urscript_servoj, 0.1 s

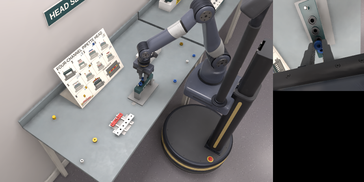R joints -44 32 91 0 57 -46, 372 305 148, 1 0 -100, -100 -1 -1, 20. Torso joints 549. Base. Camera -124 1115 1262, 34 -51 -79, -83 -56 1
servoj([-0.7761, 0.5585, 1.5834, -0.0086, 0.9951, -0.8036])
rq_move(210)
set_torso([0.549])
set_base([0.000, 0.000, 0.0000])

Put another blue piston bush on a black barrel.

servoj([-0.7777, 0.5668, 1.5874, -0.0086, 0.9826, -0.8018])
rq_move(254)
